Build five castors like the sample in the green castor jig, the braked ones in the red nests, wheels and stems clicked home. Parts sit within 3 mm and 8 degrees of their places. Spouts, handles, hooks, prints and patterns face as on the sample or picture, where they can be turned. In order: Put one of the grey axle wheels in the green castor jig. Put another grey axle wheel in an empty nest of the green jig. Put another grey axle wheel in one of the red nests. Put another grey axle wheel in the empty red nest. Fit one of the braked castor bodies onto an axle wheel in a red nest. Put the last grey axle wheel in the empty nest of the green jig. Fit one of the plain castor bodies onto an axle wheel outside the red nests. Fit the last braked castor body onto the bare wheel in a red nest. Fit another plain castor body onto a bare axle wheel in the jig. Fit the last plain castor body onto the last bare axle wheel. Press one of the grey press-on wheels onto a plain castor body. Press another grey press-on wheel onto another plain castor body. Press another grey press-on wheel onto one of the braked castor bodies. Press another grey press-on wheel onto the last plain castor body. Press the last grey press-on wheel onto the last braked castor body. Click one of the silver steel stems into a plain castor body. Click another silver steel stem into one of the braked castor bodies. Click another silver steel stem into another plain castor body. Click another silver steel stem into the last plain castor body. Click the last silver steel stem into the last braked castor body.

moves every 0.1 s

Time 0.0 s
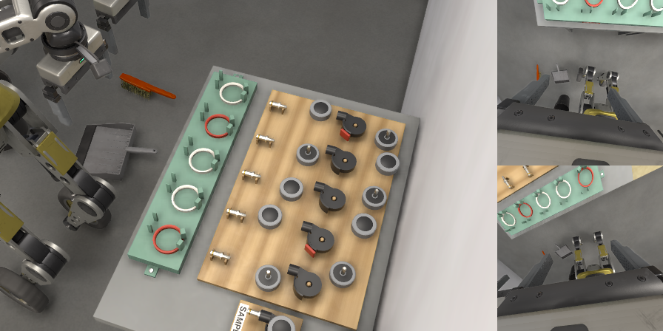C558 R424709421500600500451500413110e357669398 L433732483500600500451500413110e409683551

hold
B500500505
B500500517
B500500533
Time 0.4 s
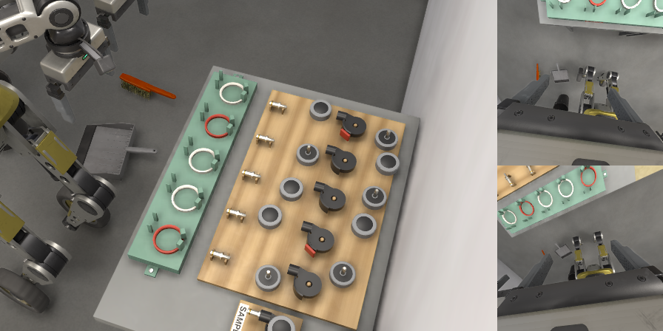C558 R425709424500600500454500411110e358669398 L432732487500600500454500411110e408683553

L500500501 B500500548
R500500501 B500500560
R500500501 L500500501 B500500566
B500500568
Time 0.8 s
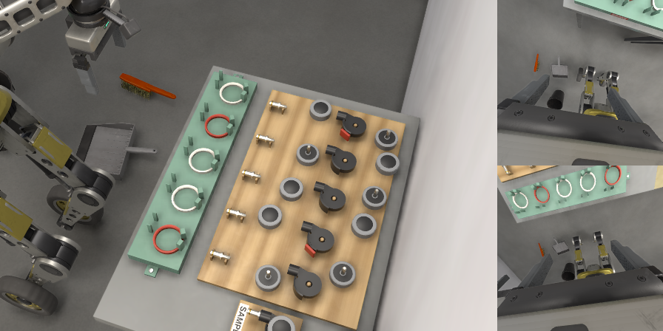C558 R432709441500600500471500404110e370669404 L427732505500600500471500404110e392683564

R500500501 L499500501 B500500565
B500500558
L500500500 B500500547
R500500499 B500500533
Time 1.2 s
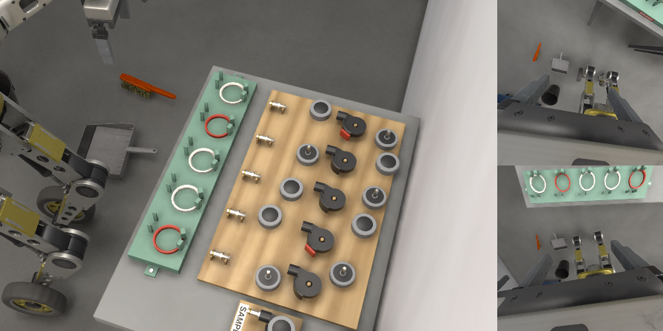C558 R434709458500600500487500401110e380669411 L419732520500600500487500401110e373683573

L501500499 B500500516
R500500498 L501500498 B504500502
B512500494
B524500490
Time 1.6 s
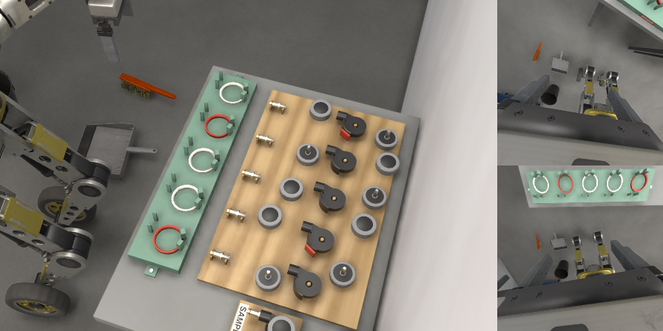C558 R437709458500600500488500401110e383668412 L422732519500600500487500401110e373683574

B535500486
B545499483
B553499480
B560499477
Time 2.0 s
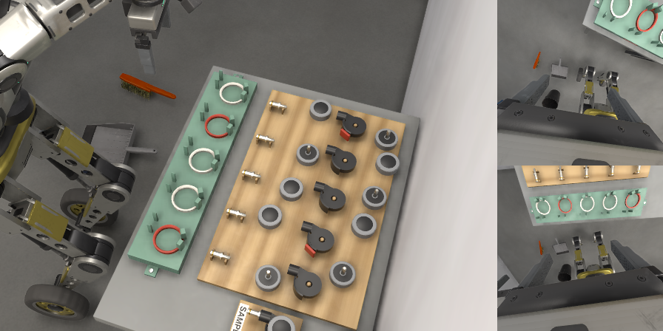C558 R457709449500600500482500402110e399668407 L445732511500600500482500402110e397683569

B564499475
B565498474
R500500499 B565498474
B564498475
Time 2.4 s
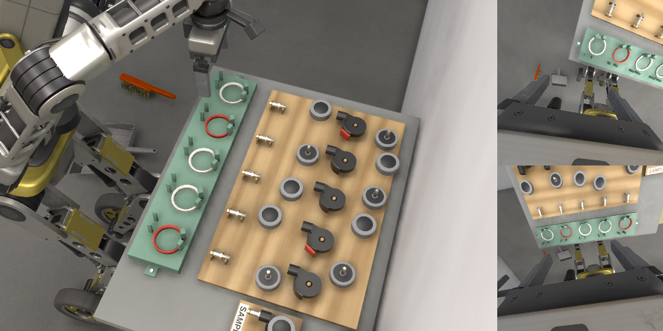C558 R484709435500600500474500403110e422668397 L477732498500600500474500403110e433683559

B560499477
B554499479
B546499482
R499499501 B537499485
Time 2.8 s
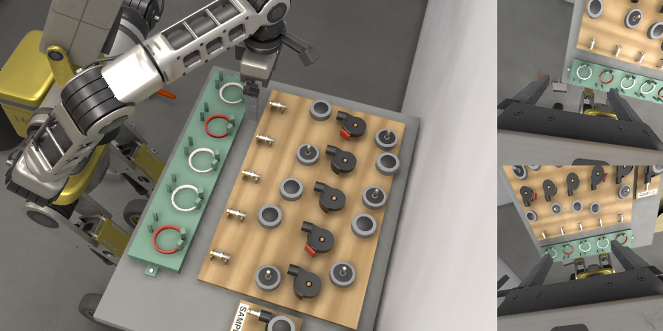C558 R504709422500600500469500405110e441668388 L501732486500600500469500405110e463683549

B527500489
B516500494
hold
hold
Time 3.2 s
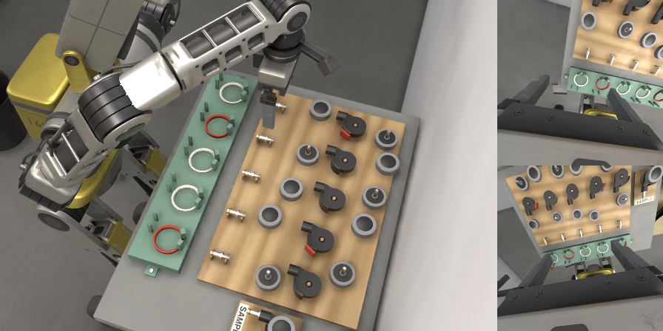C558 R509709419500600500467500406110e448669385 L507732482500600500467500406110e472683545

hold
hold
hold
hold
hold
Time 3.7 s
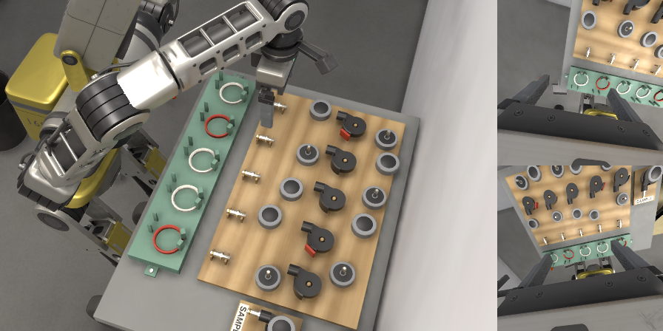C558 R509709419500600500467500406110e447669385 L507732482500600500467500406110e472683545

hold
L500500499499499500500
L499500497496498501500
L498500494492496503500e497504505
L498499492489494504500e495505507
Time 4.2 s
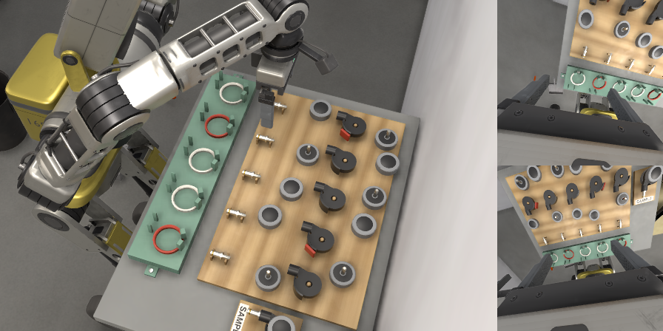C558 R509709419500600500467500406110e447669385 L507732481498600494470493405110e471684546

L498496489486492504500e494507510
L498494485482490506500e494510512
L498491482478488508500e493513514
L500486480474486509500e493517516
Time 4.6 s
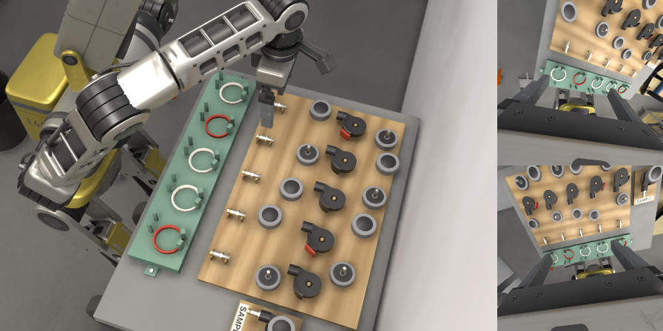C558 R509709419500600500467500406110e447669385 L506730475492594467486466407110e469688551

L502480479471484511500e493520517
L505473478468482513500e493523517
L510466480466481516500e494525516
L516458484463480519500e495528516
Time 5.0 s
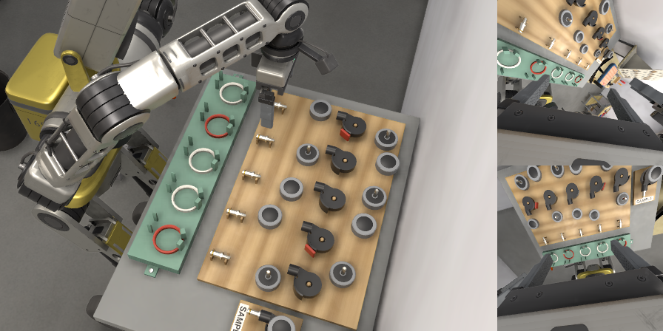C558 R509709419500600500467500406110e447669385 L508718466490566426519428433110e466697558

L522452490461479522500e497531515
L528449498459479526500e500534513
L536449507458480530500e503537511
L544453516457482534500e507540508
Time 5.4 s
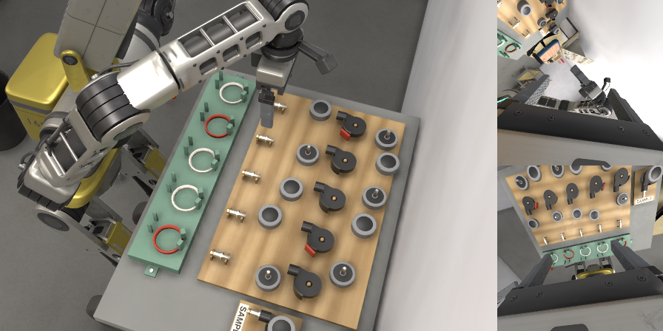C558 R509709419500600500467500406110e447669385 L520696464503510401563423495110e466712564

L551461523457484539500e511541504
L558474526458487543500
L563490525459490547500e518539496
Re500498499 L565509519462494551500e521534492
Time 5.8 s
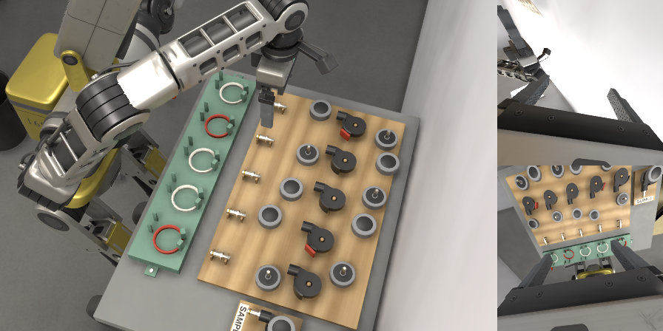C558 R509709419500600500467500406110e447668385 L545685475534461415590489541110e472729564

L563529506466498555500e525533487
L557545487470503557500e530532481
L546558468475507558500e533526476
L531561453480509558500e533518474
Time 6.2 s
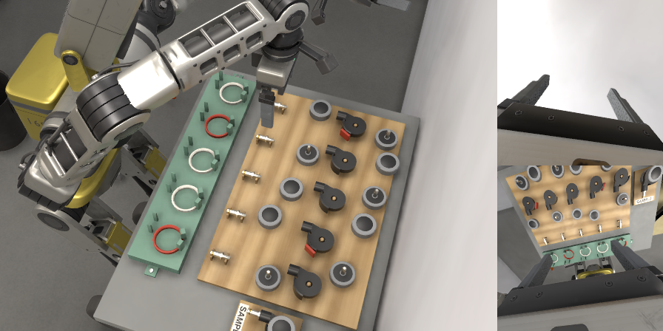C558 R509709419500600500467500406110e447668385 L569701471564468430564573525110e484742557

L520565443484512562500e535513470
L511552450489510557500e532504471
L506539467492505554500e526491477
L504532480493499553500e522485480
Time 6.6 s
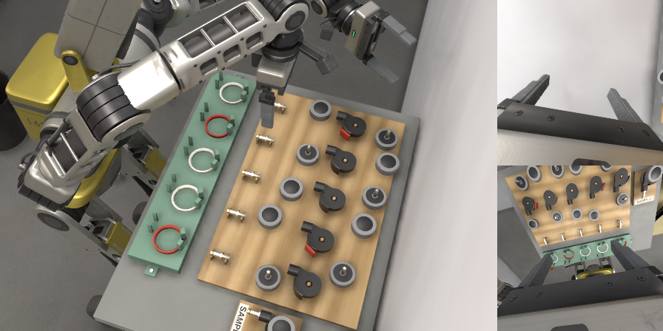C558 R509709419500600500467500406110e447669385 L575725451563513423484599504110e497743545

L501530489495493552500e519483481
L495528494498490551500e517479482
L490524499501487548500e515476483
L487520504503484544500e512477485
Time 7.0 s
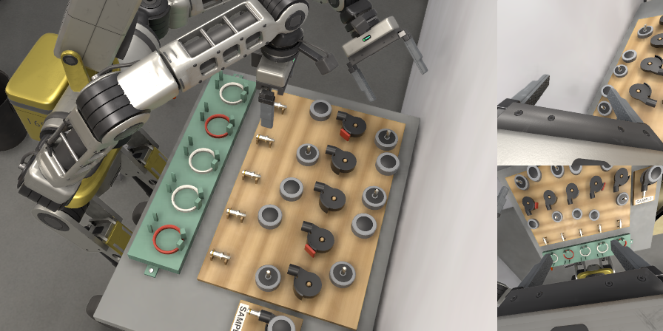C558 R509709419500600500467500406110e447669385 L573736447547554430421560493110e504735537

Re500499499 L485518508505482539500e509477487
L485518512507480535500e506478489
Re500502501 L486516516509477531500e505480491
L488514520510476527500e504482491
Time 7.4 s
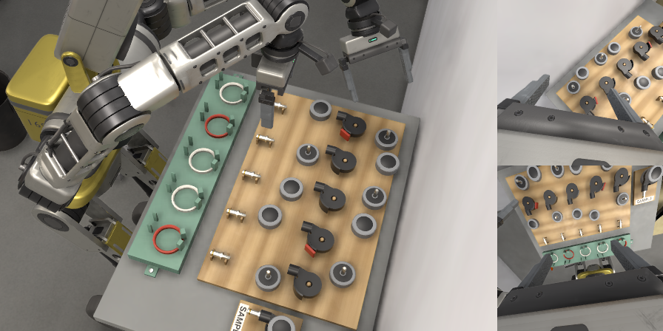C558 R509709419500600500467500406110e447669385 L567744452529581448406514469110e507726532

L488511521510476523500e501483495
L489510522510476520500e500484496
L490506522510476517500e501484494
L491503522511477515500e500486494
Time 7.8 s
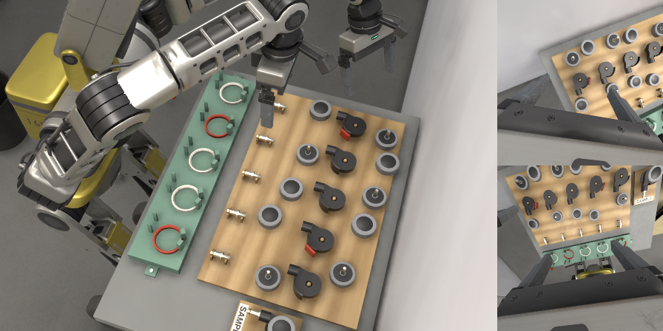C558 R509709419500600500467500406110e447668385 L562748462516594470422494437110e508718530

L491501522510478513500e500488495
L491499520509480511500e500490496
L492498518509482508500e499489497
L493498516508483507500e499489497
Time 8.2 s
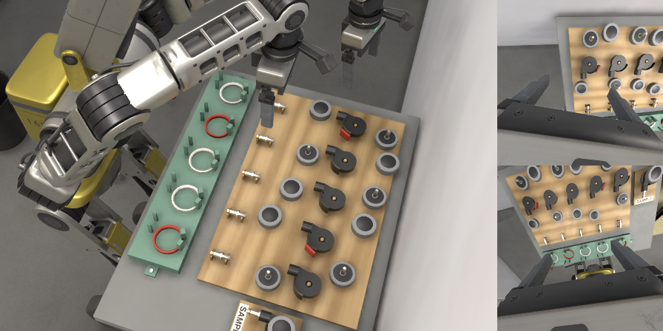C558 R509709419500600500467500406110e447669385 L558748471507599488446493416110e507713528

L494497514507485506500e499491497
L495497512506488504500
L496497510505491503500
L497497507504494502500
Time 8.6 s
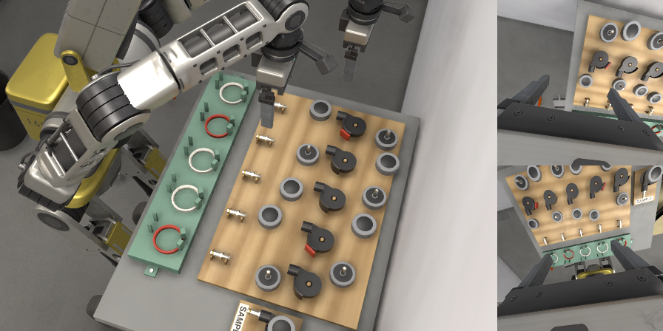C558 R509709419500600500467500406110e447669385 L556747476501600498464499407110e507711528

L498498504502496501500
L499500502501498501500
hold
hold
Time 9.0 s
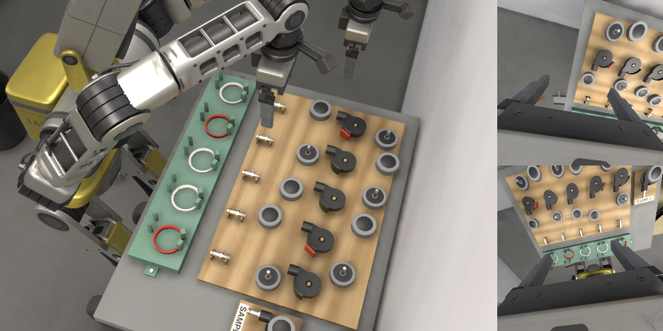C558 R509709419500600500467500406110e447669385 L555746477500600500468500405110e507710527

hold
R507507499500500499500 L503502496499502499500
R515516498499500497460 L507506492499504498460
R526528496498500495460 L511511487499506498460
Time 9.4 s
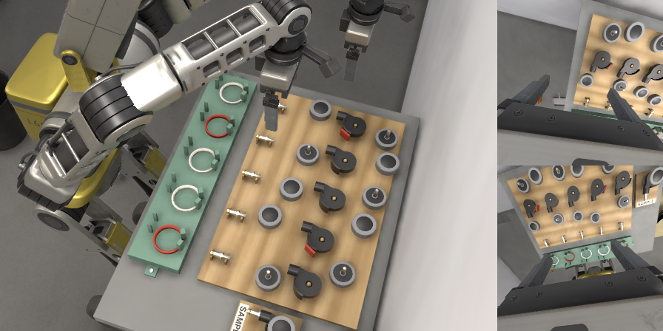C558 R512712419502600499467500406099e449670385 L557747476501600499465500406096e508711526

R534535494497500493466 L514514483498507497469
R538540494497500492500 L518517478497509496500e507504486
R540541494498500492500e522520499 L520520475497511495500e508505483
R540541494498500492500e525525496 L521521474497512495500e509508481
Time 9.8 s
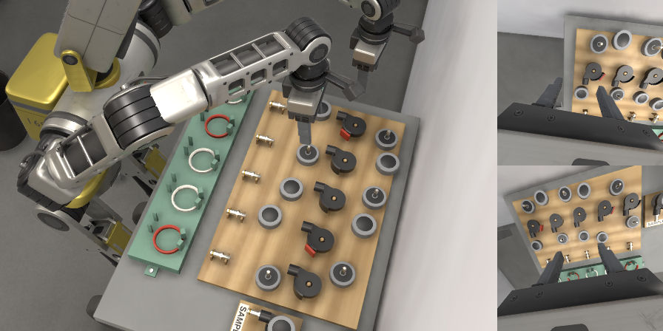C558 R528729416513599495467500406065e457677385 L564755467506600495452499412065e511713520

R540541494497500492500e525527498 L521521475497511495500
R540541494497500491500e524529500 L518518477497511495500
R540541494497500491500e523533501 L515515480497512495500
R541541494497500491500e523537502 L513513484497511495500
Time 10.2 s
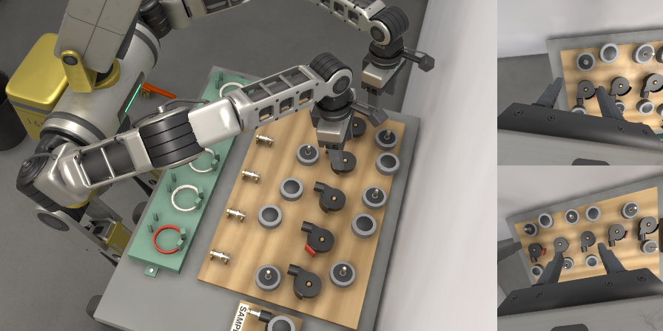C558 R545747413524597491467500406065e468690385 L572763456512599489437499422065e514717512

R541540494497500491500e522540503 L511513486497510495500
R537538494497500491500e517536506 L511516487498506497500
R532535494497500491500e513533506 L511519487
R526533496498500493500e511533506 L508519490
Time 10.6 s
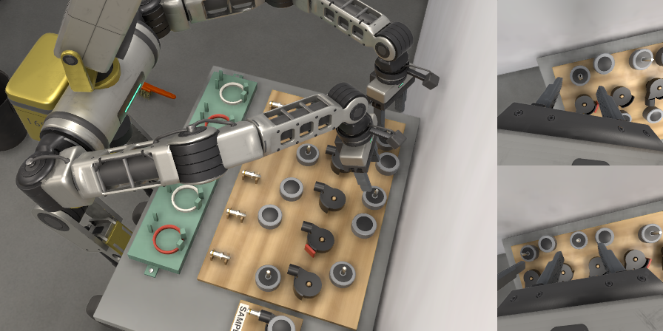C558 R561763411536592487467499406065e476706387 L577770450515598485430499428065e516721507

R519532497 L505517493
R511525499 L503512497
R505516499500500500500 L501508499
R501507500
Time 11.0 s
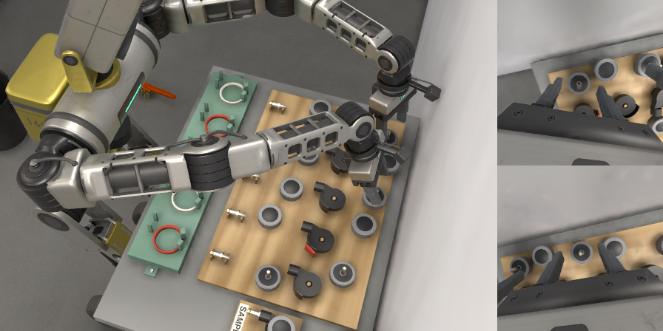C558 R567774410538591486467500406065e479716390 L578775448515598485430500428065e516724505

R500502500
hold
hold
hold
R500506500 L500507500
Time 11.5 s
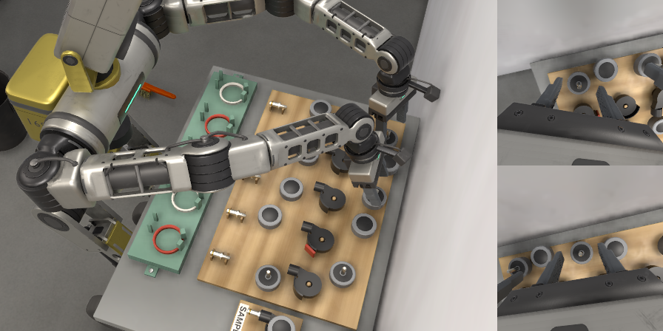C558 R567775410538591487467500406065e479717390 L578776448515598485431500428065e516724505

R500513501e501509497 L500513500
R499519501 L500519501
R499520500 L500519501
R500516500 L500516500
